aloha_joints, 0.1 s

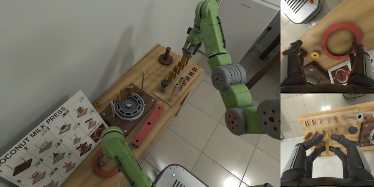R joints 39 21 70 25 114 154 -6, 487 -526 253, 1 -1 -100, 14 99 -1, 17, tips 19 -17 147, 18 17 146, -18 10 145, -18 -10 145. L joints -12 -4 31 88 116 152 3, 462 113 63, 0 0 -100, 58 81 0, 126, tips 18 74 147, 18 -74 146, -18 -74 147, -18 74 146. Torso joints 697. Base. Camera 293 222 928, 30 -45 -84, -78 -62 5
[-0.216, -0.067, 0.534, 1.532, 2.030, 2.659, 0.050, 1.00, 0.018, 0.074, 0.147, 0.018, -0.074, 0.146, -0.018, -0.074, 0.147, -0.018, 0.074, 0.146, 0.676, 0.363, 1.226, 0.434, 1.998, 2.685, -0.108, 0.14, 0.019, -0.017, 0.147, 0.018, 0.017, 0.146, -0.018, 0.010, 0.145, -0.018, -0.010, 0.145, 0.697, 0.000, 0.000, 0.000]

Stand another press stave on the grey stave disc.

[-0.216, -0.067, 0.533, 1.533, 2.031, 2.658, 0.051, 1.00, 0.018, 0.074, 0.147, 0.018, -0.074, 0.146, -0.018, -0.074, 0.146, -0.018, 0.074, 0.146, 0.574, 0.221, 1.344, 0.477, 1.921, 2.774, -0.005, 0.14, 0.019, -0.017, 0.147, 0.018, 0.017, 0.146, -0.018, -0.005, 0.137, -0.018, 0.005, 0.137, 0.697, 0.000, 0.000, 0.000]
